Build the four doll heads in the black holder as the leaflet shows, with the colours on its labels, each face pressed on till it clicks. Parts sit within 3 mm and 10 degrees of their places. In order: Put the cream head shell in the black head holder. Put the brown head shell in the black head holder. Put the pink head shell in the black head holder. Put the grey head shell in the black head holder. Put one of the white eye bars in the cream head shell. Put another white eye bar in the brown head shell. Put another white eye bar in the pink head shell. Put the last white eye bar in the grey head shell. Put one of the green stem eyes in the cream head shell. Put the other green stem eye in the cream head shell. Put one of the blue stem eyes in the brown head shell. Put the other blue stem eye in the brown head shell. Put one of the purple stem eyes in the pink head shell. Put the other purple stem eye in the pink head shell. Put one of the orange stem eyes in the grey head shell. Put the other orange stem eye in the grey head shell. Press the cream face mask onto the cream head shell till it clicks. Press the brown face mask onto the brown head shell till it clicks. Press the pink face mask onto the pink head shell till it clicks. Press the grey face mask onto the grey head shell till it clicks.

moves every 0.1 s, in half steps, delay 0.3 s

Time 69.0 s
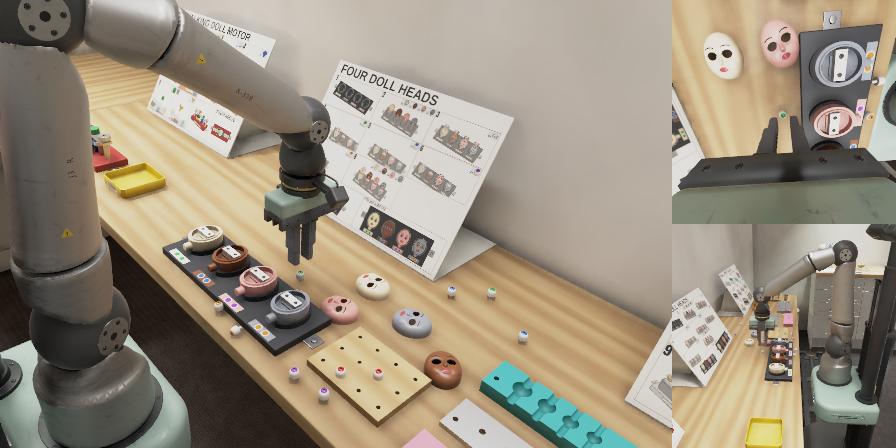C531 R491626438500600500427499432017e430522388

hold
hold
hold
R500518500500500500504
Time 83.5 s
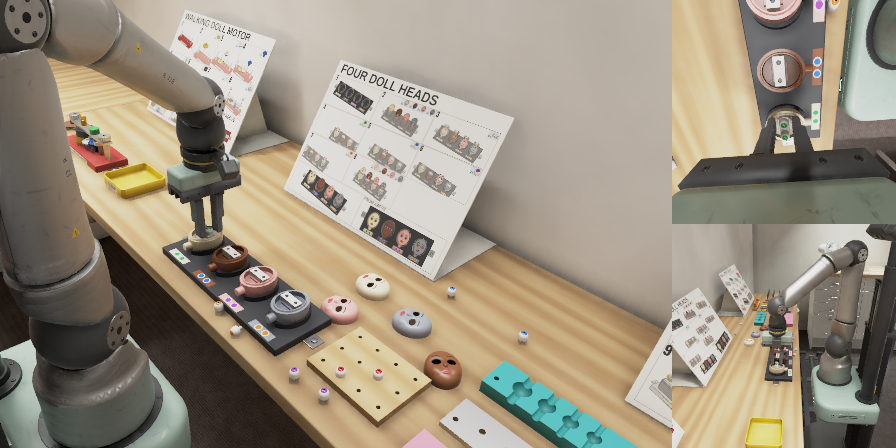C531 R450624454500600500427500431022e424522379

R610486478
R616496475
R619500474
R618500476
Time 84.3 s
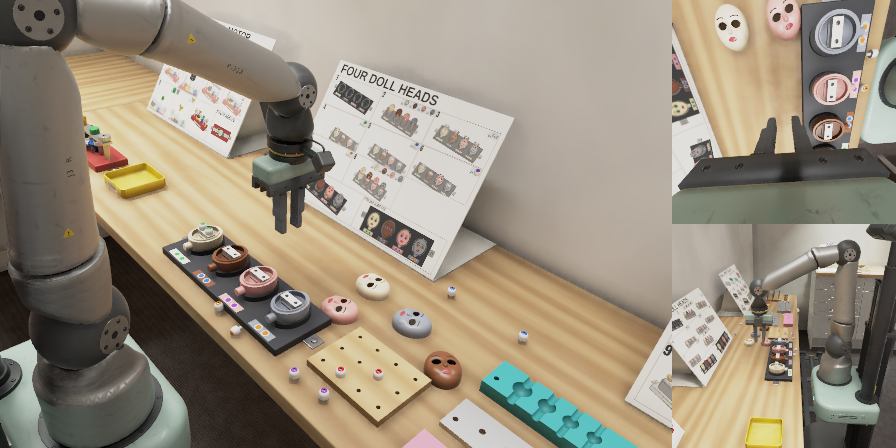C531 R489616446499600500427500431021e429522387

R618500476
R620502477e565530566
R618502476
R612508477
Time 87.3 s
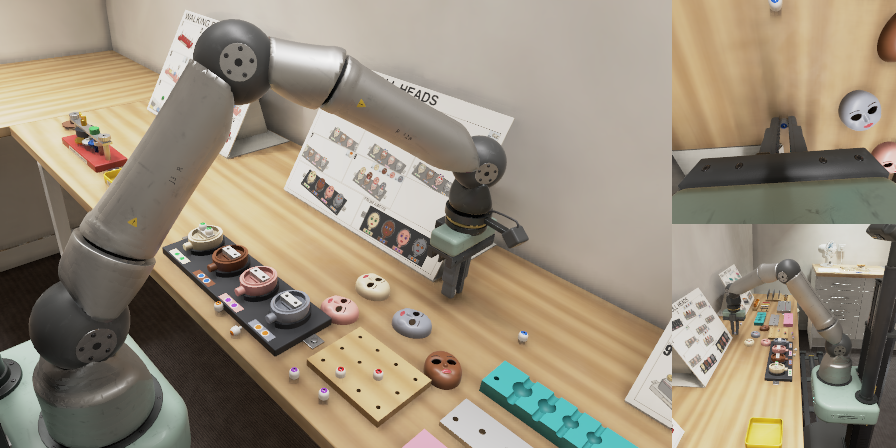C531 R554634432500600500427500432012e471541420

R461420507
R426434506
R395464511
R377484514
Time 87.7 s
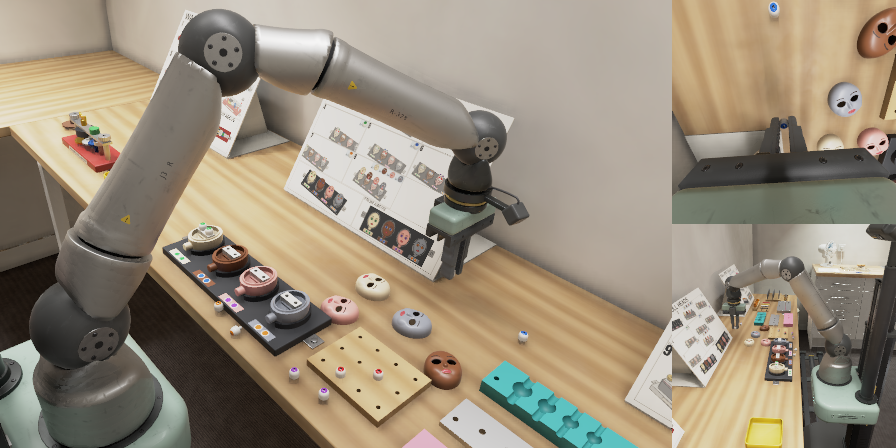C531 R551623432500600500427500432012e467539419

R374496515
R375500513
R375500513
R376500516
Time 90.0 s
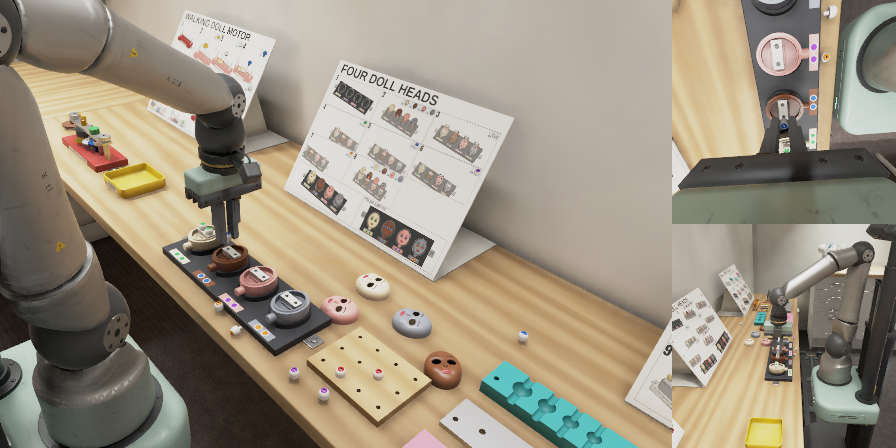C531 R461620443500600500427500432012e422523370

R500512500
R500512500
R500510500
R500506500
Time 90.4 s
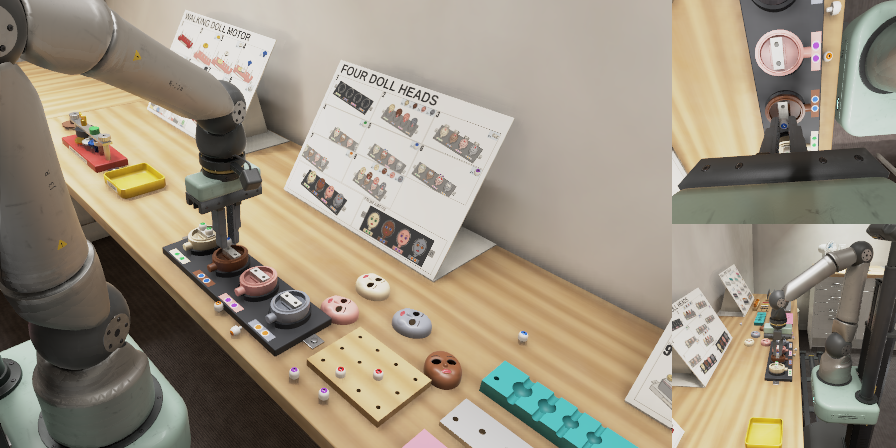C531 R461623443500600500427500432012e422523372

hold
hold
R500500500500500500510
R500500500500500500509
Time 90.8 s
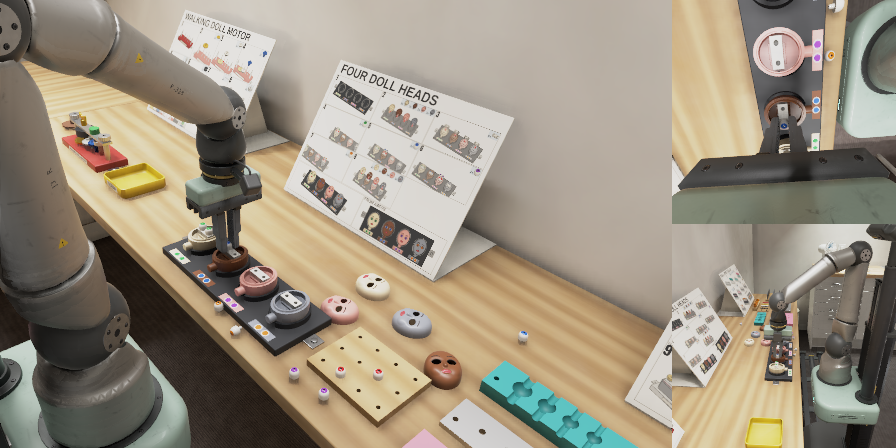C531 R460625443500600500427500432012e423523373

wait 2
R500498500
R500482500
R507464497
R541460487
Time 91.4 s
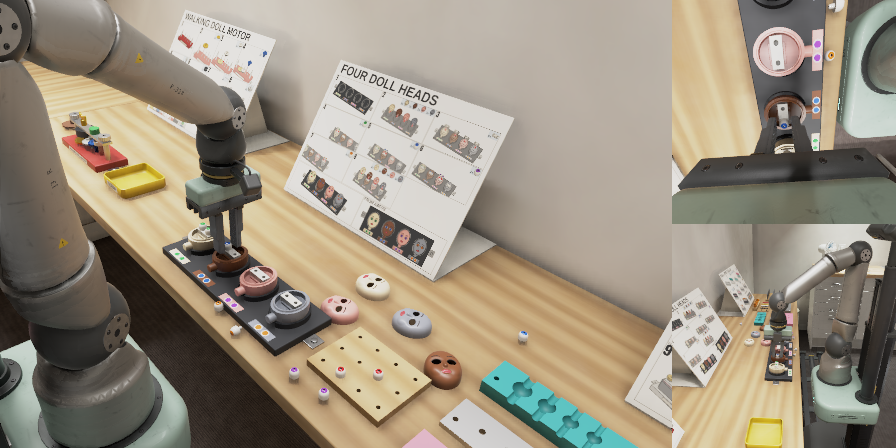C531 R460625443500600500427500432021e423523373

R580468476
R605482470
R614492466
R616498463
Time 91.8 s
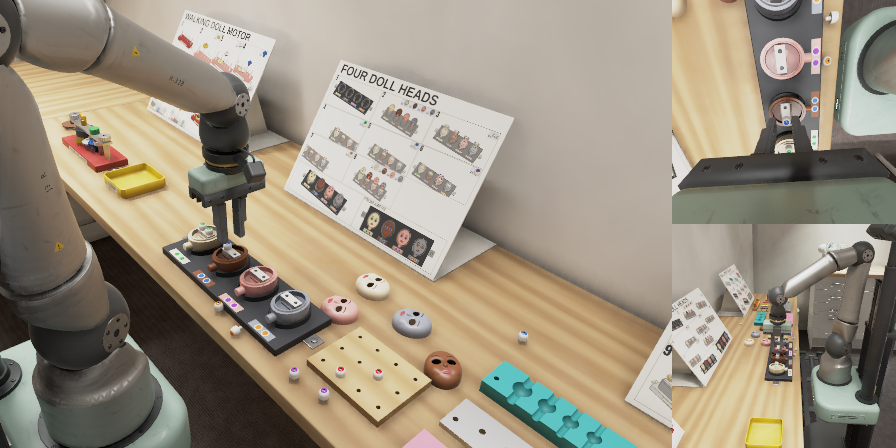C531 R464618442500600500427500432021e422523371

R616500463
R618500464
R620502465
R618502464
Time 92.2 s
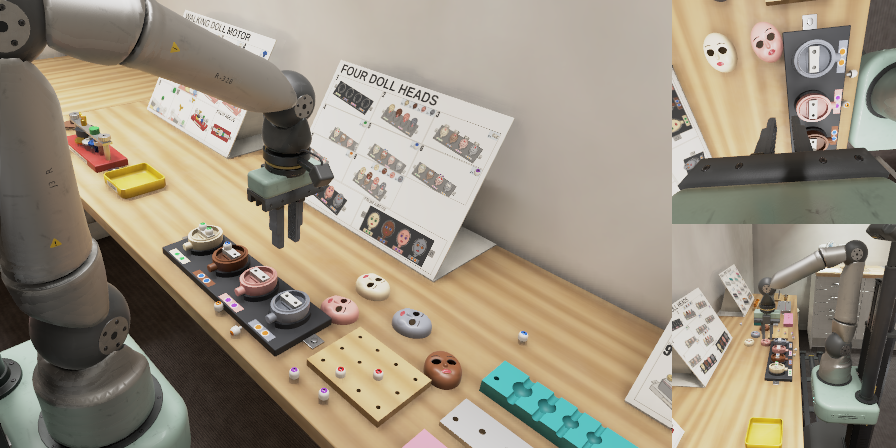C531 R489616434500600500427500432021e426522379

R618502464
R618500464e573526577
R618500464
R617500466
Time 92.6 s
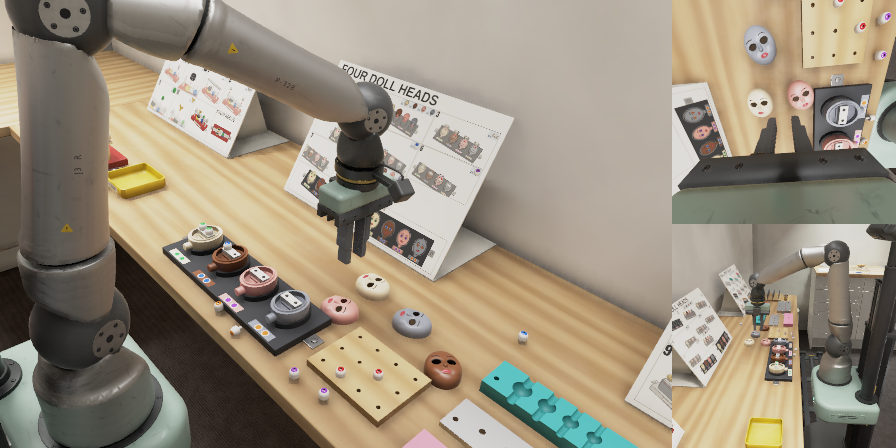C531 R515616426500600500427500432021e437523395

R618502464
R618504464
R615504465
R606512468
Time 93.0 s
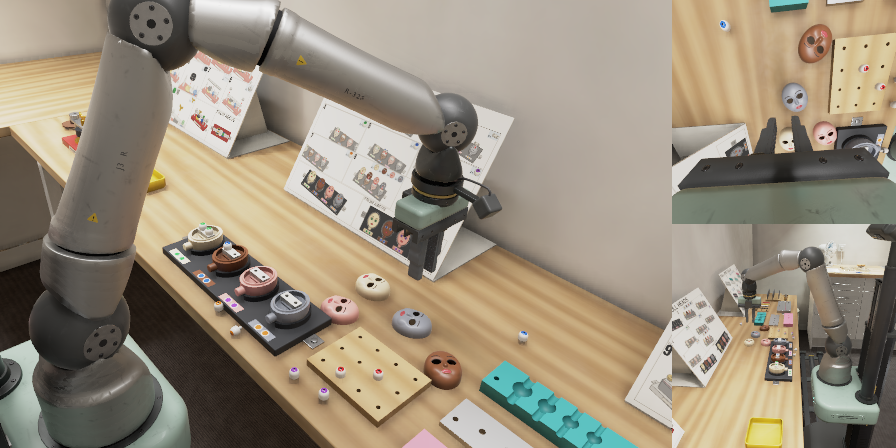C531 R541615418500600500427500432021e455530410

R594524473e585562503
R568538481e563552504
R541546490
R519538495
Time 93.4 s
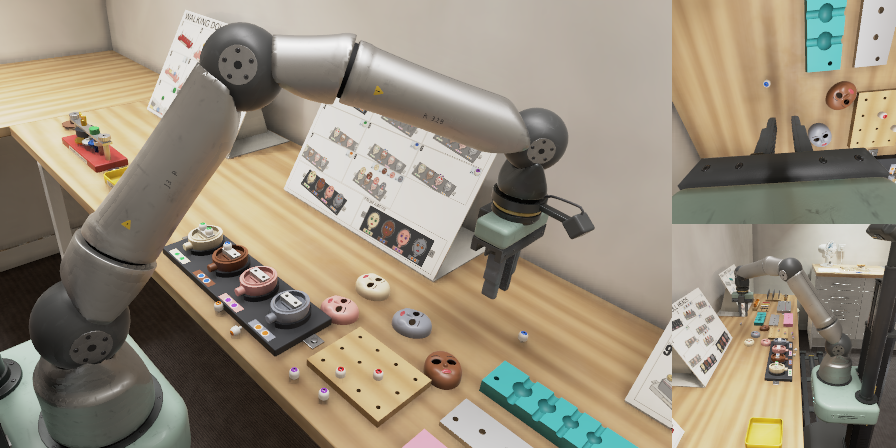C531 R566617410500600500427500432021e477543413

R505528499
hold
R499504502
hold
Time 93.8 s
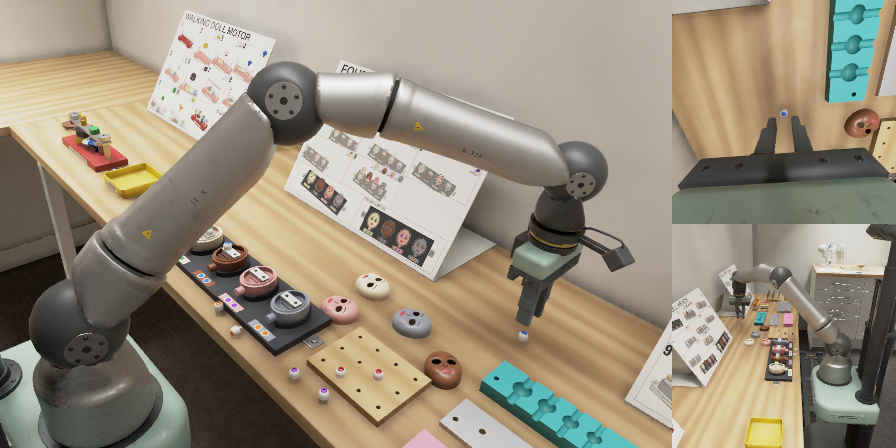C531 R577625407500600500427500432021e488552413

R500500500
hold
hold
R500518500
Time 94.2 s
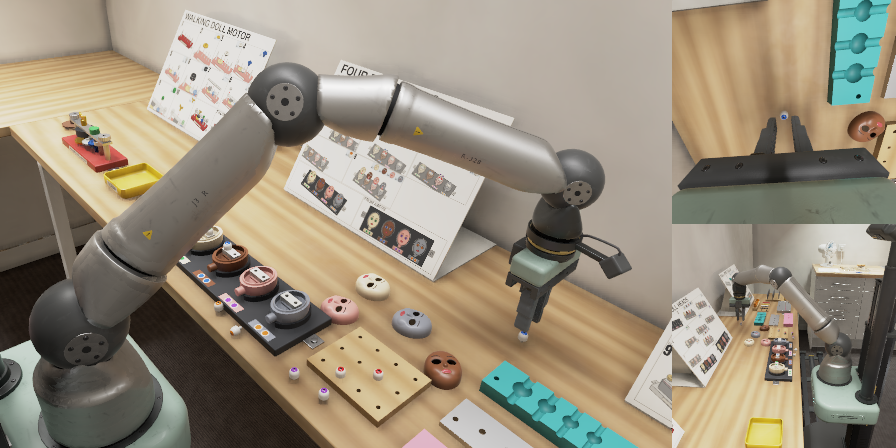C531 R577627407500600500427500432021e488552414

R500534500
R500534500
R500522500
R500512500
hold
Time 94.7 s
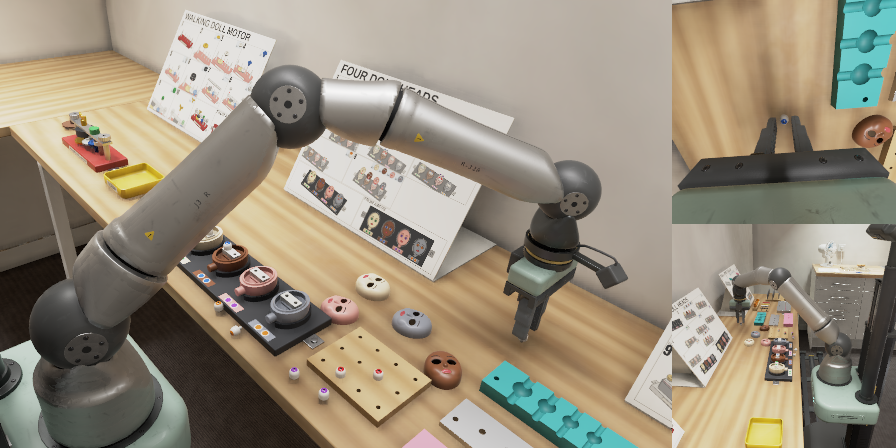C531 R577632407500600500427500432021e488552414

hold
hold
R500500500500500500479
hold
hold
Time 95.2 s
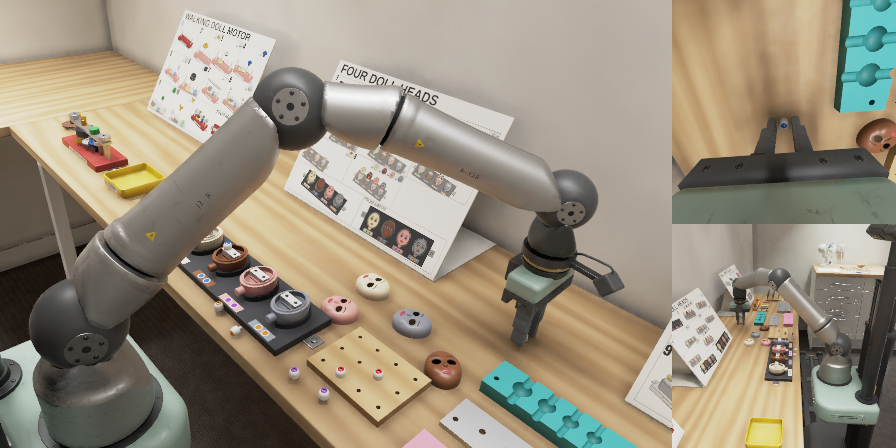C531 R577634407500600500427500432021e489553414

hold
R500490500
R500470500
R493446503
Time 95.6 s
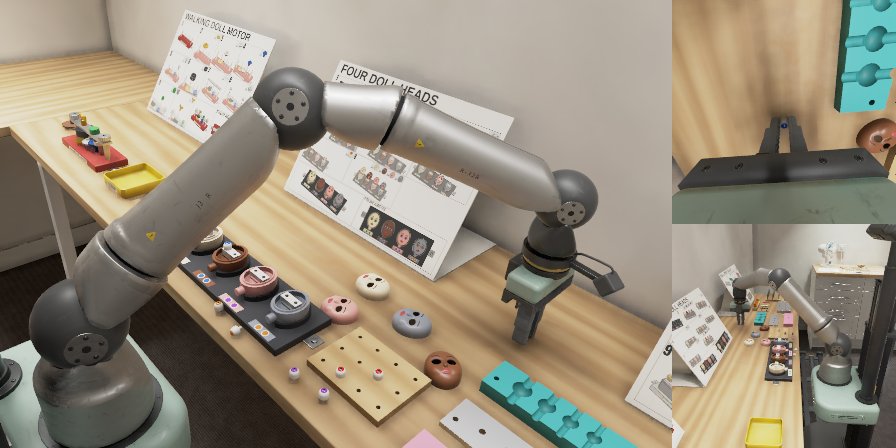C531 R577634407500600500427500432012e489553414

R480424506
R451426515e446456504
R415448523
R392470530
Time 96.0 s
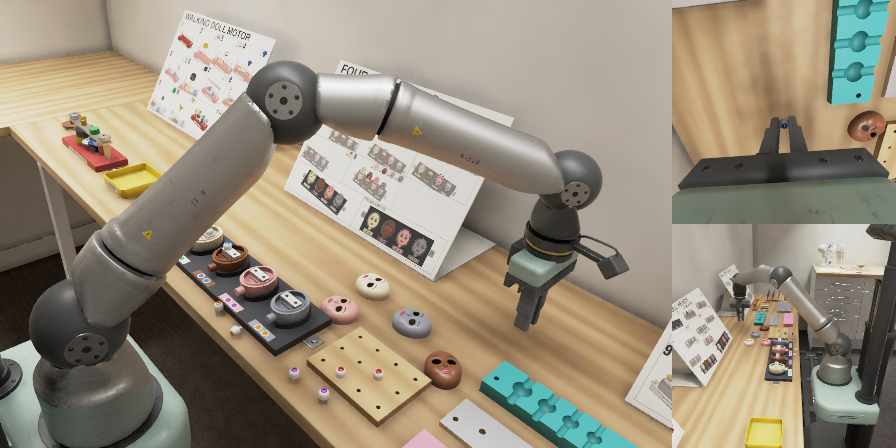C531 R575625407500600500427500432012e487551413

R385486531
R383498534
R381502533
R381500533
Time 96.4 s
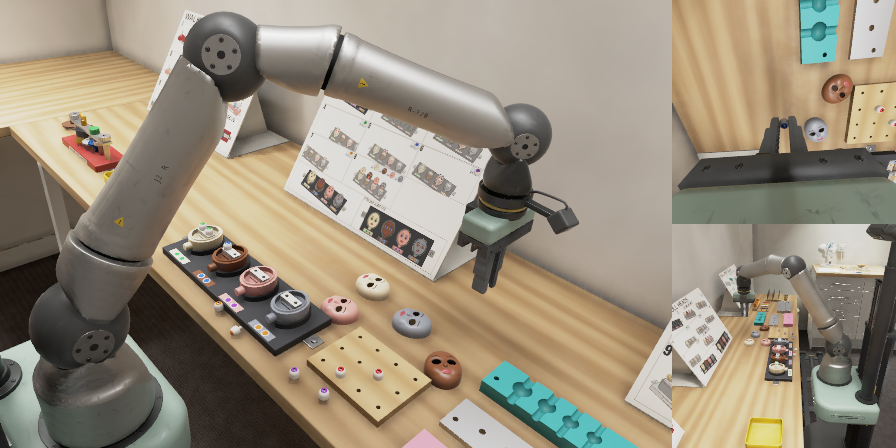C531 R556615412501600500427501432012e470538413

R383500534
R383500534
R384500532
R381500533
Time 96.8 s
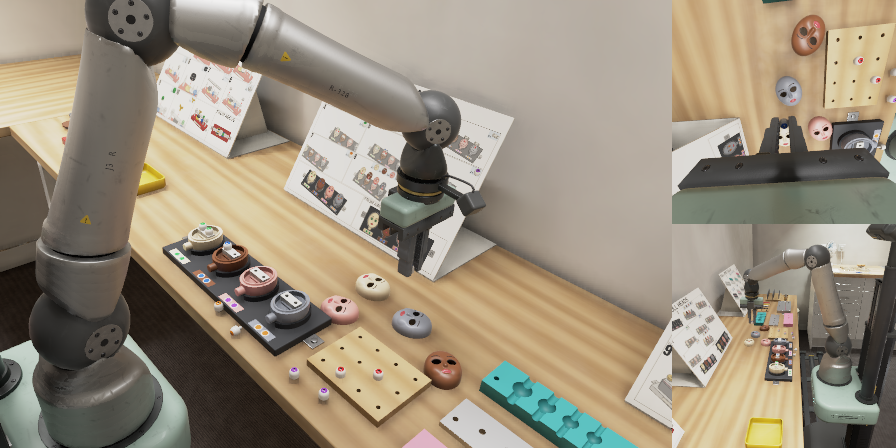C531 R530615420501600500427501432012e448527405

R383500534
R383500534
R383500534
R389500533e476506439
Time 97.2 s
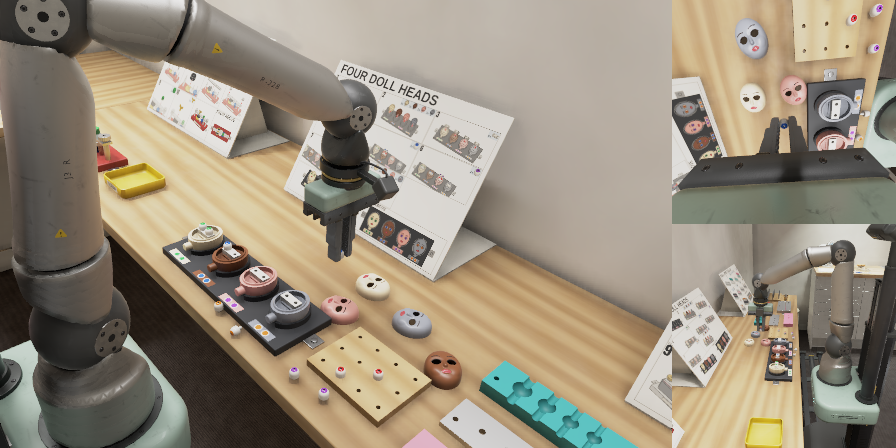C531 R504615428501600500427501432012e432522388

R398502529
R412506526
R428512522
R451518515
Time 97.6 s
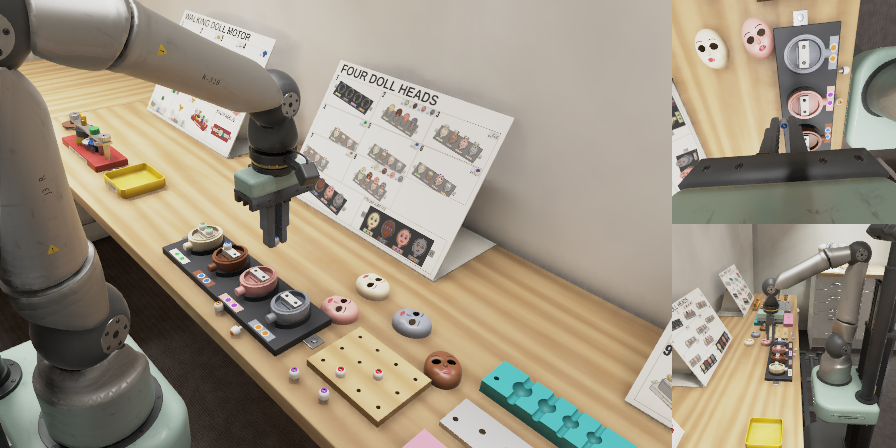C531 R478615435501600500427501432012e424523372

R477520507
R491516504
hold
hold
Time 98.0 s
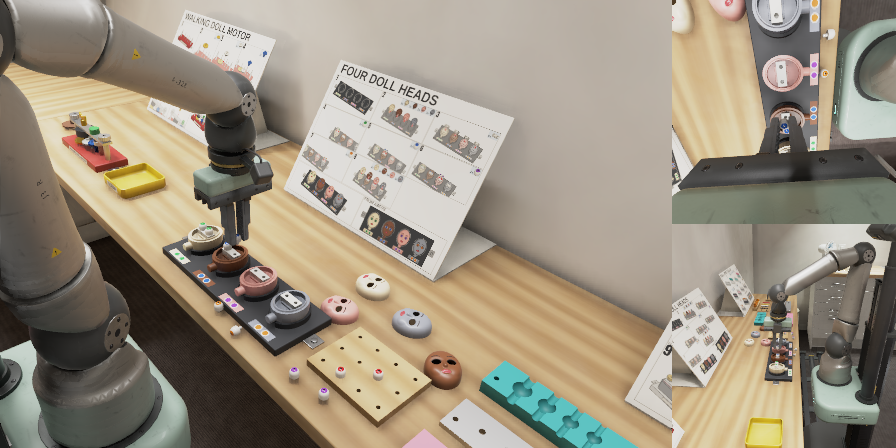C531 R465619439501600500427500432012e422524367

hold
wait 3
R500508500
R500516500
R500516500
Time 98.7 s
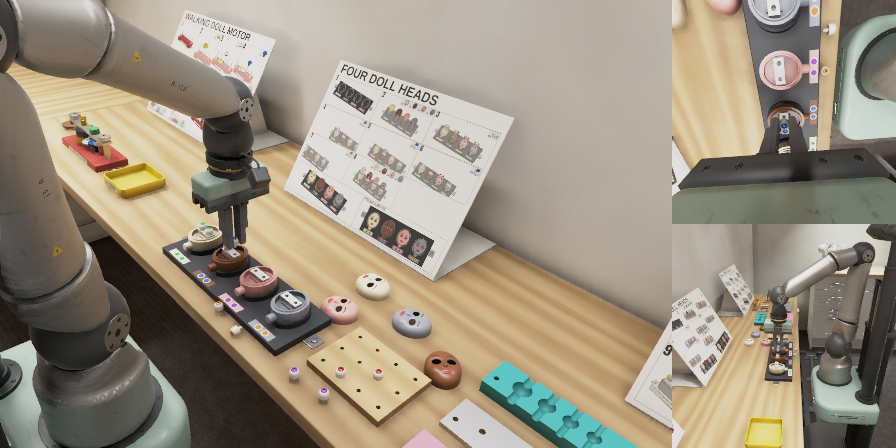C531 R464620439500600500427500432012e422524368

R500512500
R500512500
R500512500
hold
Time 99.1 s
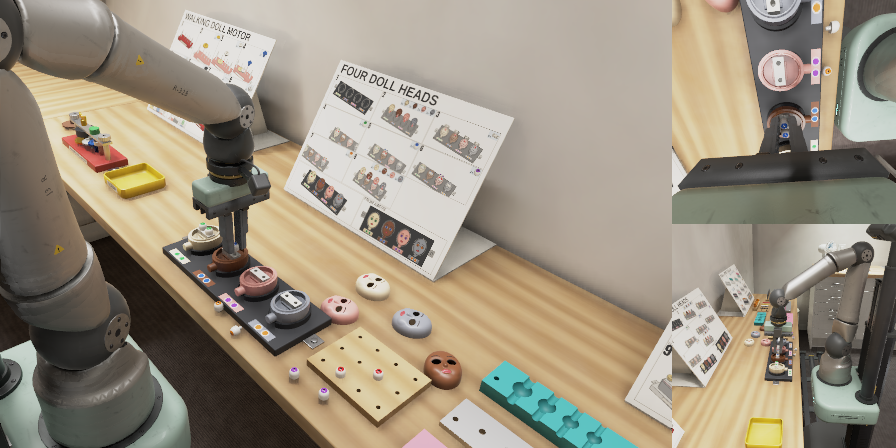C531 R464623439500600500427500432012e423523370

R500502500
hold
hold
R500500500500498500510
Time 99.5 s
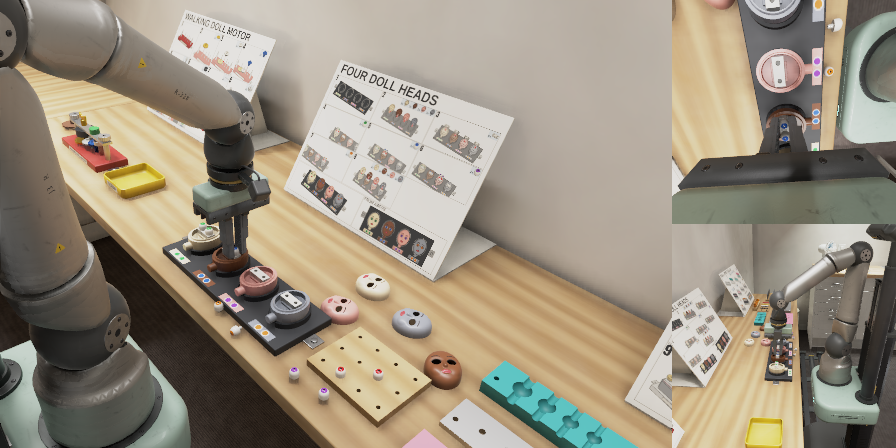C531 R464625439500600500427500432012e423523371

R500500500500498500509
R500500500500500500500
hold
hold
Re493498507
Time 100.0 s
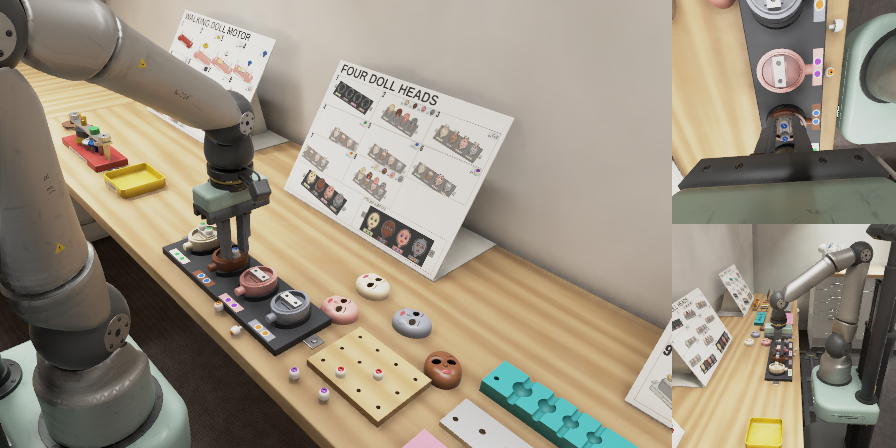C531 R464625439500600500427500431021e423523371

Re484498511
R500500500e480500514
Re480500514
Re483500513
Re483500513
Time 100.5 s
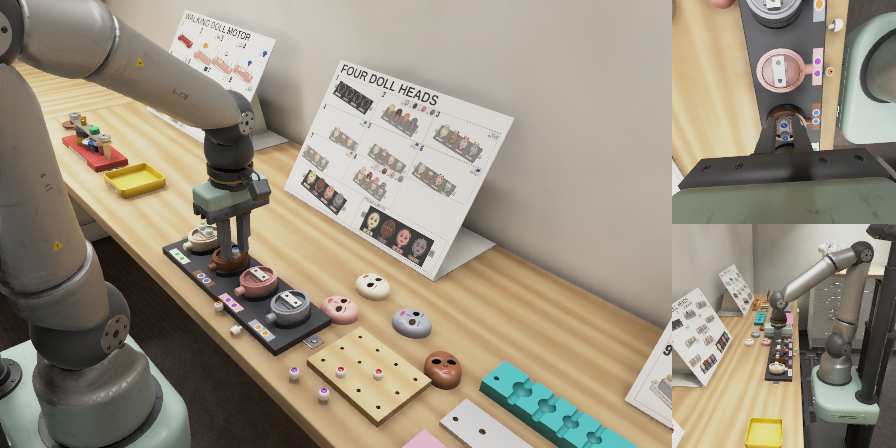C531 R464625439500600500427500431021e421523372

Re482500515
Re482500515
Re482500515
Re482500515
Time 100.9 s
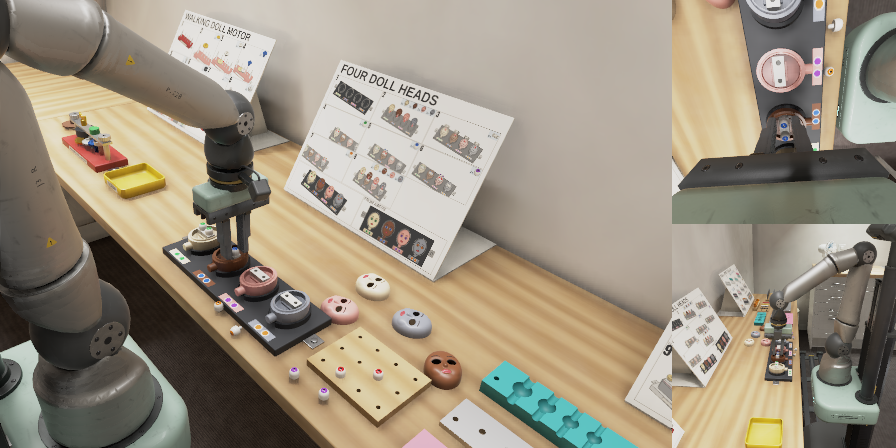C531 R464625439500600500427500431021e417523375

Re482502515
Re482502515
Re482502515
Re481502516
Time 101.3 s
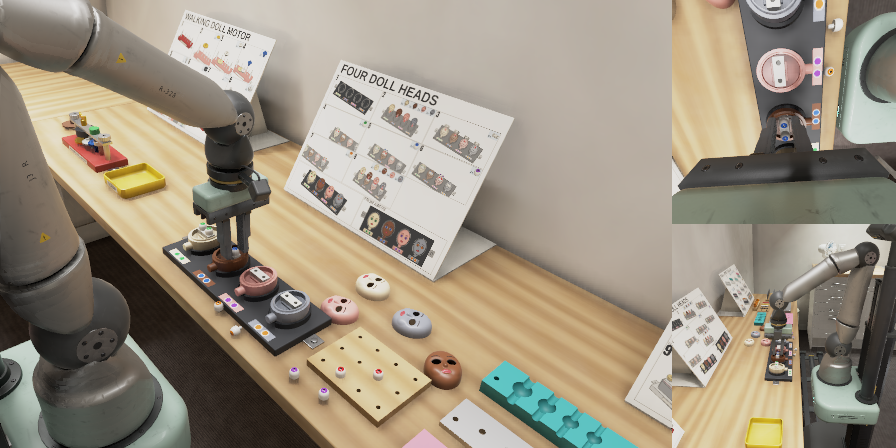C531 R464625439500600500427500431021e413523378

R500498500e481504516
R500486500e479504508
R501468498
R515462472
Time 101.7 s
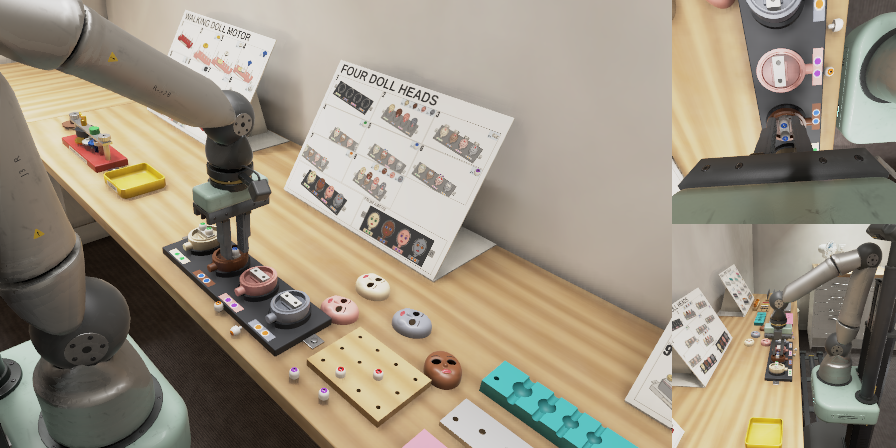C531 R464625439500600500427500431021e409523382

R533466438
R546476413e472508492
R551490400e479506504
R555498395e493502507
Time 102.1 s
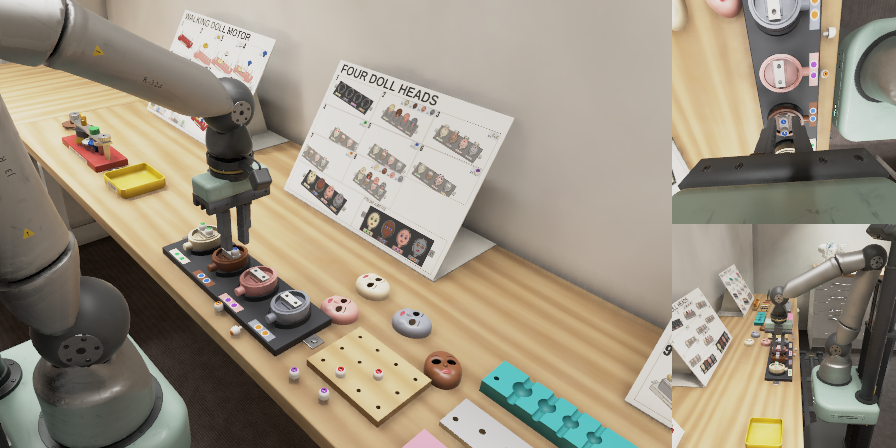C531 R465619437500600500427500431021e403524381

R556500393e507498507
R555502395
R556504396
R552512403
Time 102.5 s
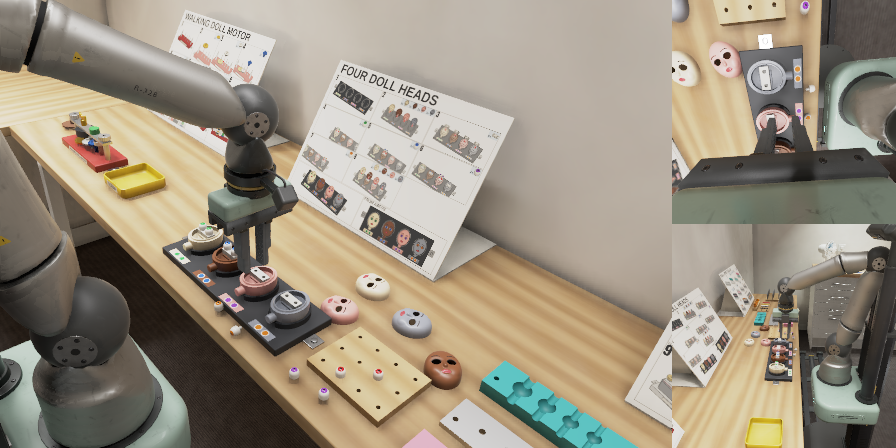C531 R476616416500600501427500431021e399526381

R545522415
R533534438
R520544463
R509540482
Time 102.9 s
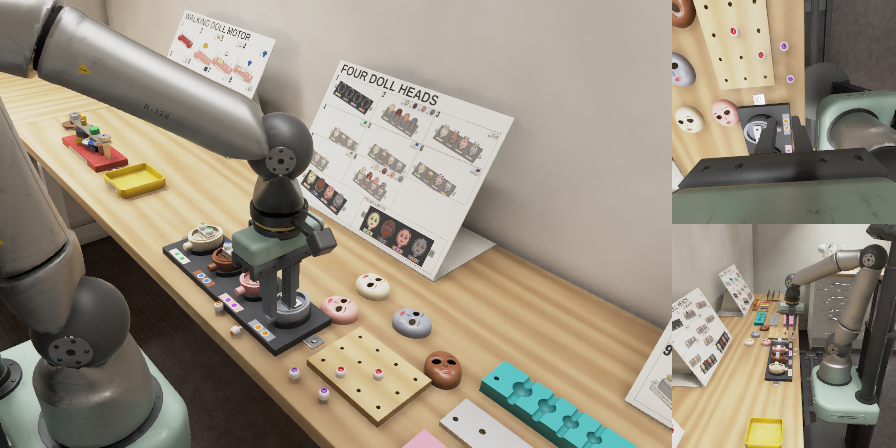C531 R488617393500600501427500431021e405524382

R504530493
R500516500
hold
hold
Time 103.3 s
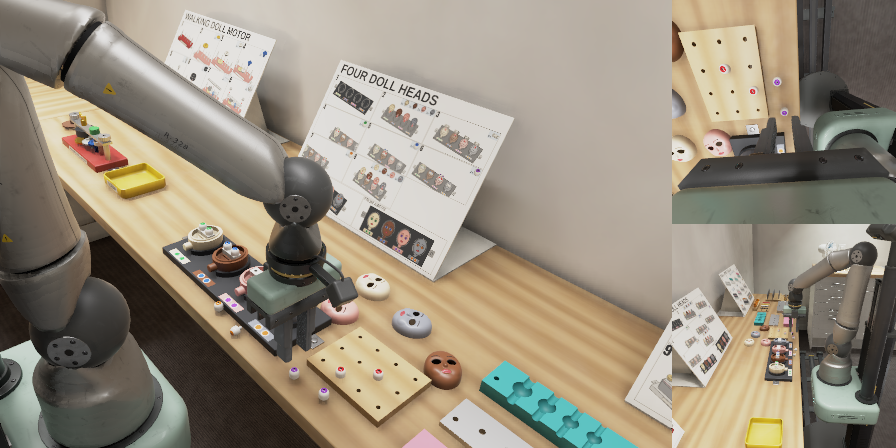C531 R493625383500600500427500431021e414522383

hold
hold
R500518500
R500534500
R500534500
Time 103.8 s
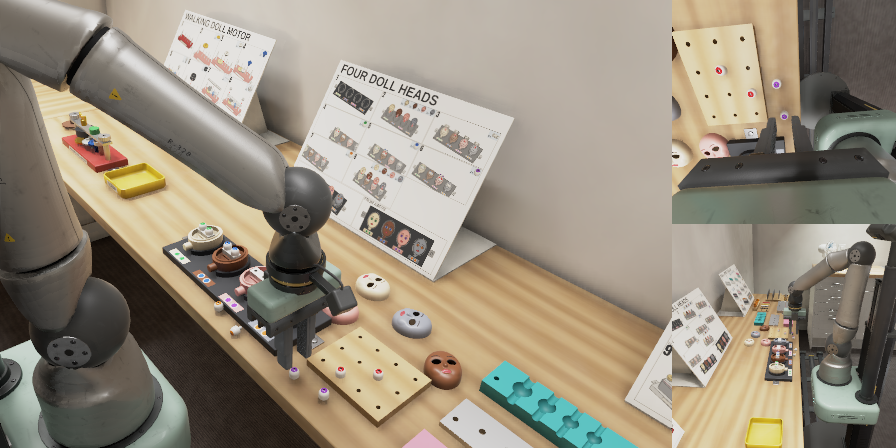C531 R493627383500600500427500431021e415522383

R500524500
R500512500
hold
hold
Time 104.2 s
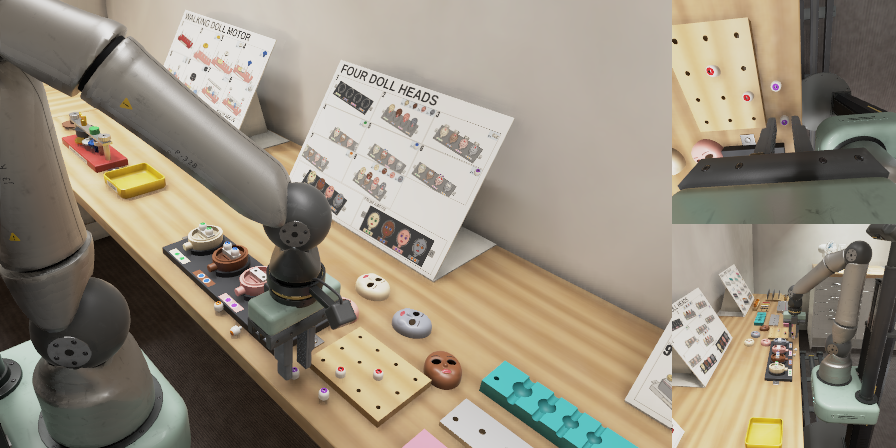C531 R493633383500600500427500431021e419522383

hold
R500500500500500500479
hold
hold
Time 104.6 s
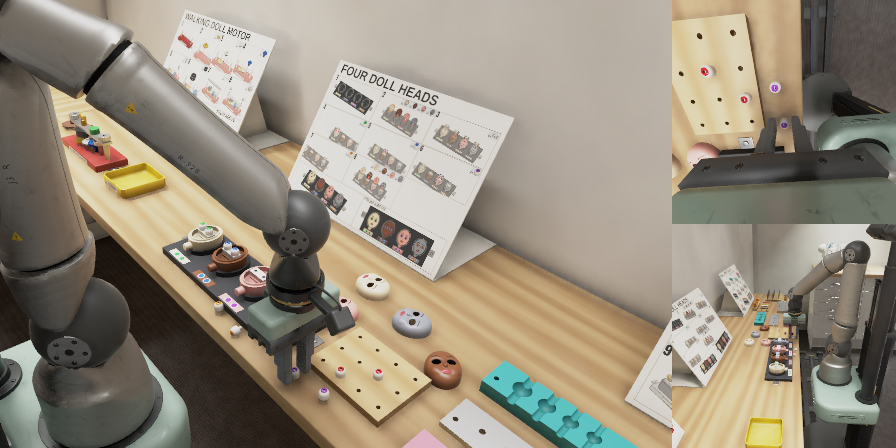C531 R493634383500600500427500431021e420522383

hold
R500490500
R500472500
R498446508
R492424521
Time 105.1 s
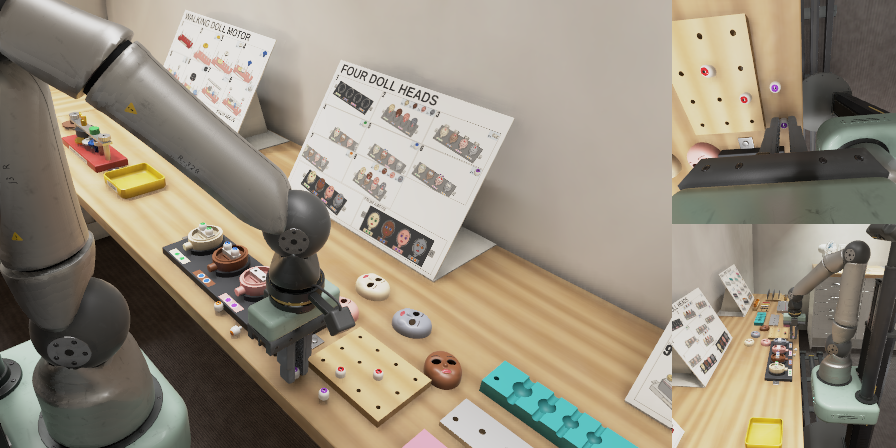C531 R493634383500600500427500431012e420522383

R479426546e442508500
R465448580
R457472605
R453490612
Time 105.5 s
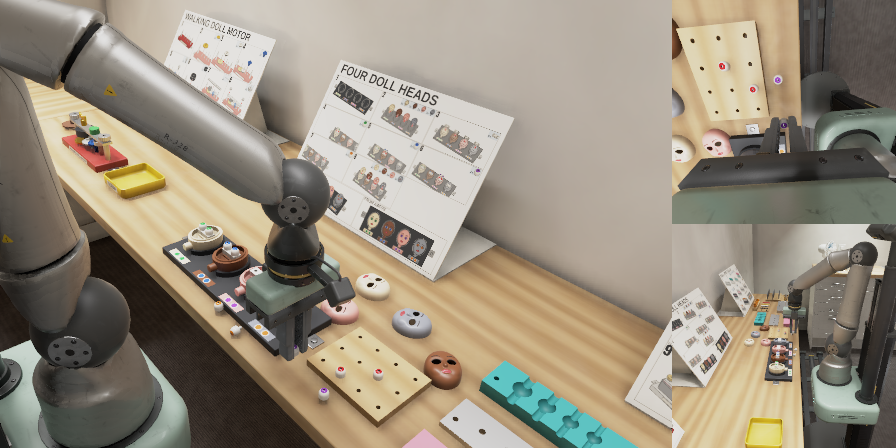C531 R492623386501600500427500431012e411523382

R453500607
R456504600
R464510586
R472516569
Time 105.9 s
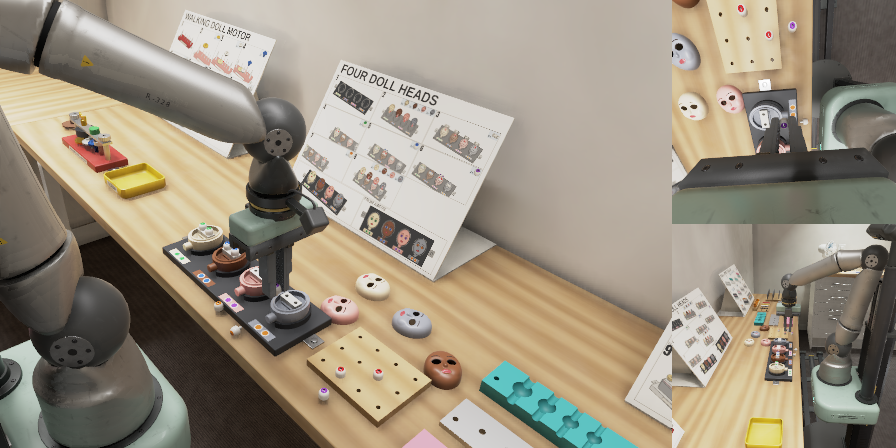C531 R483615406501600499427500431012e402525381

R481520547
R491520523
R498516508
R499508502
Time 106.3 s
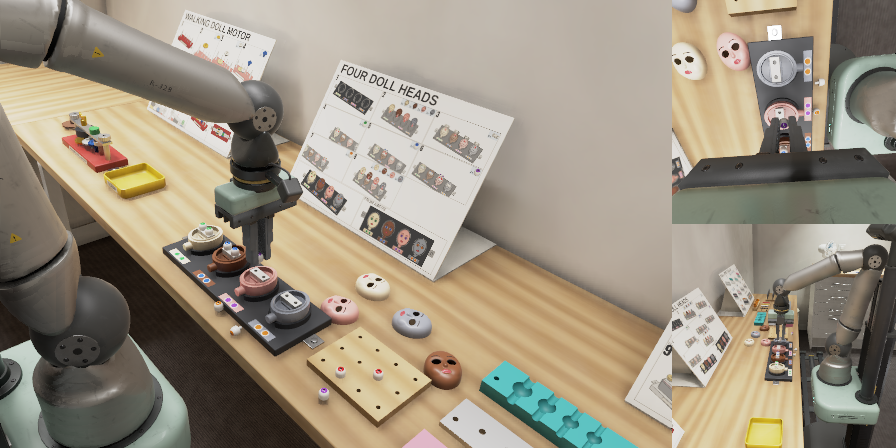C531 R475617425500600499427500431012e404524381

hold
hold
hold
hold
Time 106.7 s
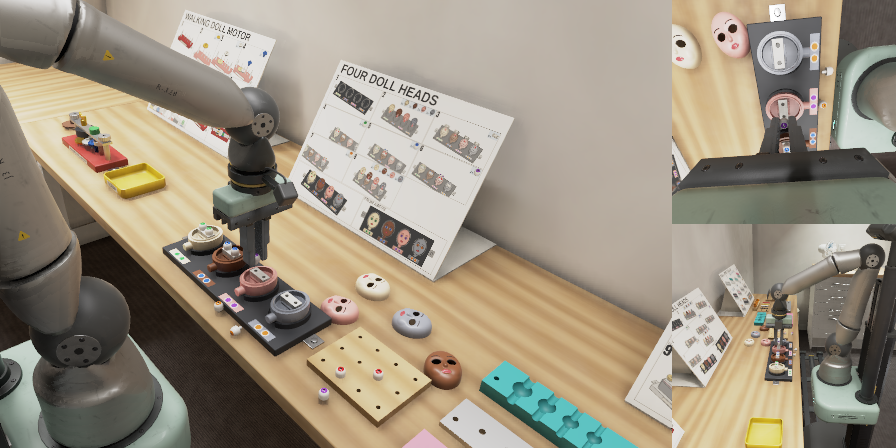C531 R474620429500600500427500431012e406524382

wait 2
R499508502
R499516502
R499516502
R500512500
R500512500
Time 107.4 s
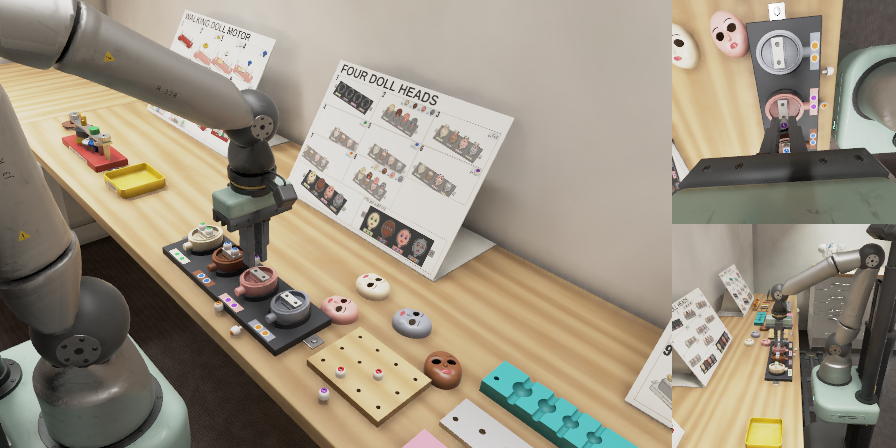C531 R474621429500600500427500431012e406524382

R500512500
hold
R500502500
hold
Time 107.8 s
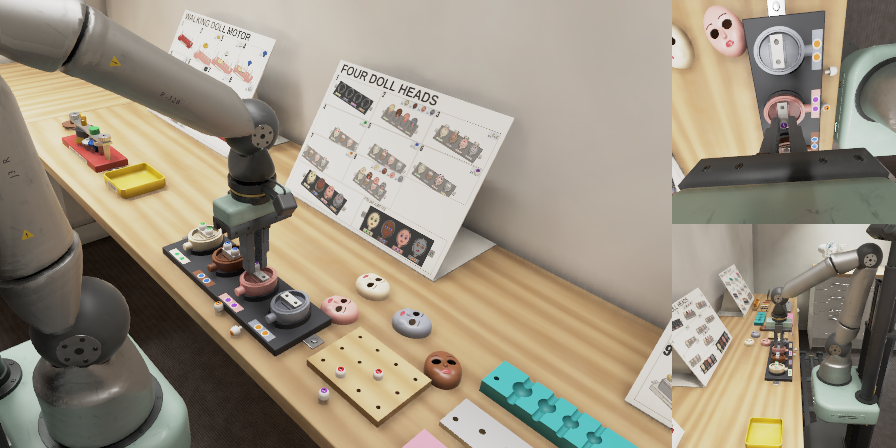C531 R474624429500600500427500431012e408523383

hold
R500500500500500500510
R500500500500500500509
hold
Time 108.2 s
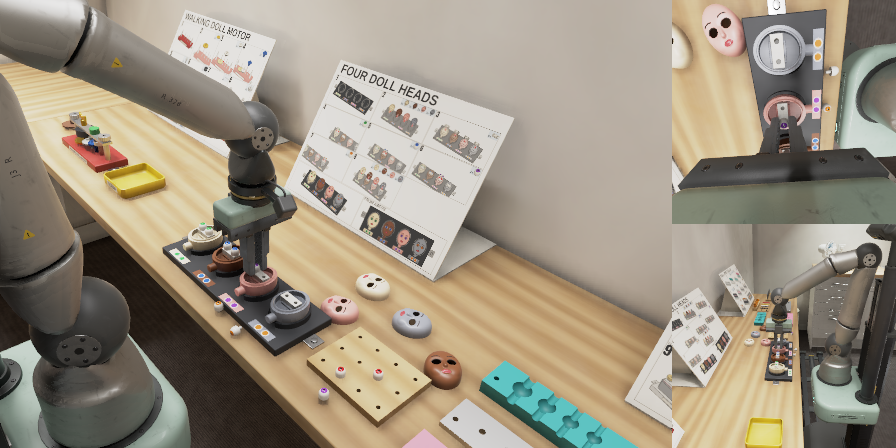C531 R474625429500600500427500431012e409523383

hold
R500496500e494502506
R500480500
R504466493500506500500
R520462463500526500500
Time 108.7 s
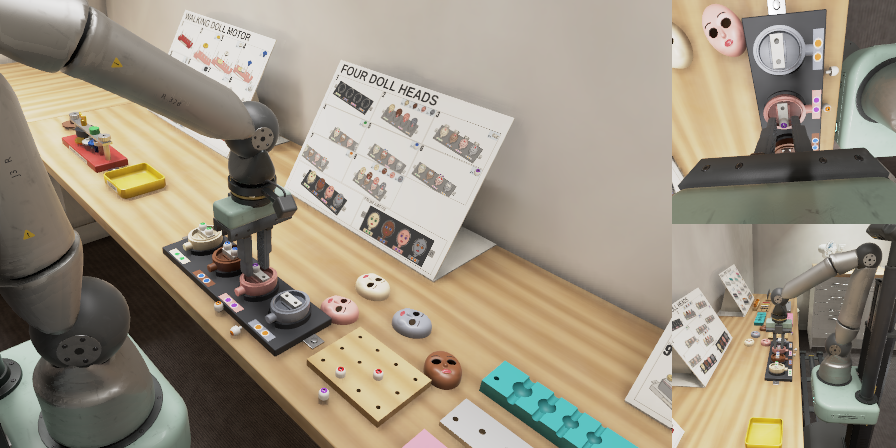C531 R474625429500600500427500431021e409523383

R540466431500550500500
R550480411500570500500
R554492404500582500500
R554498404499586502500
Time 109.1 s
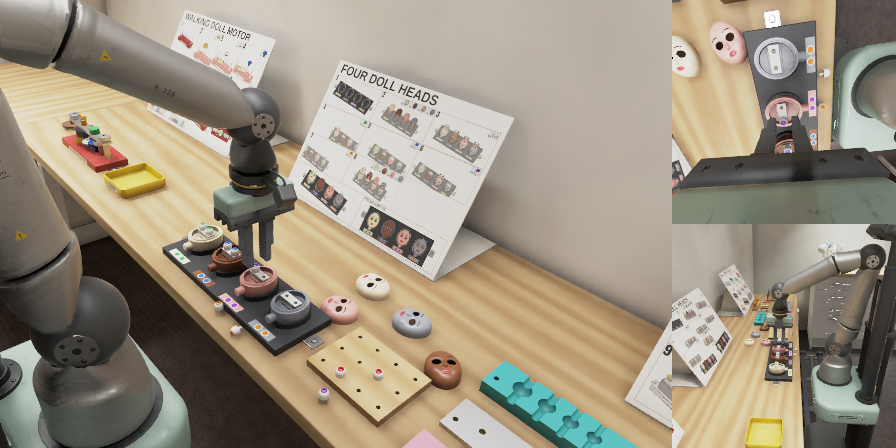C531 R476619425500600500421500438021e404524383

R552500407497586501500
R552502407498586499500
R550506406498584499500
R550514411500578500500
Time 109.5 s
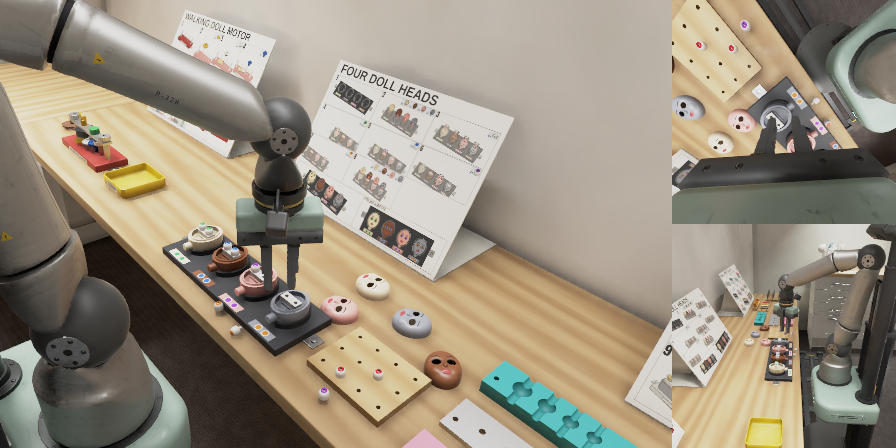C531 R487616405500600501400500493021e405524385

R544524419500566500500
R532536440498546499500
R519544465498528499500
R509538485
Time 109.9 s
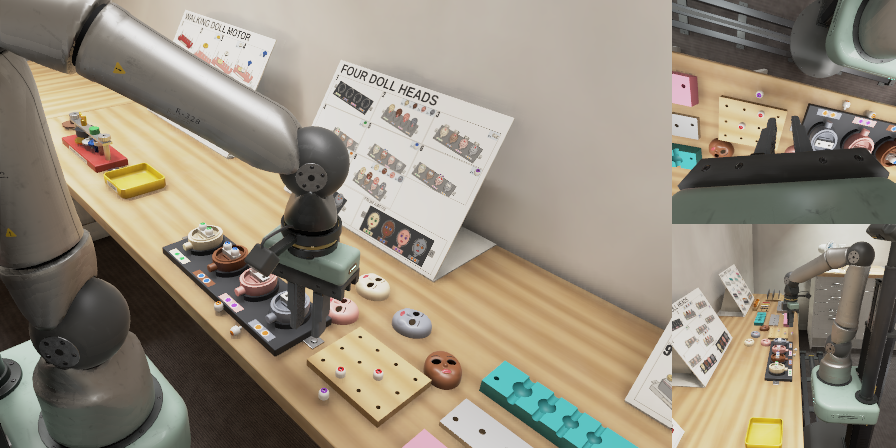C531 R498617384500600501416499554021e415522387

R505528496498504499500
R500514500
hold
hold
